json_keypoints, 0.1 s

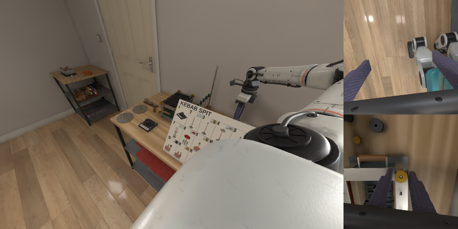R 143 -726 127, 0 0 -100, -16 -99 0, 33. L 247 280 365, 0 0 -100, 0 -100 0, 128. Base. Head -52 38. Camera 123 -68 559, 49 -62 -61, -79 -61 0
{"right": {"points": [143.4, -725.9, 247.0, 147.6, -699.6, 127.0, 139.2, -751.9, 127.0]}, "left": {"points": [247.1, 279.8, 484.8, 247.3, 205.6, 364.9, 247.3, 353.6, 364.8]}, "base": [0.0, 0.0, 0.000], "head": [-0.909, 0.658]}

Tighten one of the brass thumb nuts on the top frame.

{"right": {"points": [144.8, -725.7, 245.0, 135.2, -701.4, 124.9, 152.9, -751.5, 125.1]}, "left": {"points": [247.4, 279.2, 484.9, 247.5, 205.1, 364.9, 247.5, 353.1, 364.8]}, "base": [-0.2, 0.0, 0.000]}
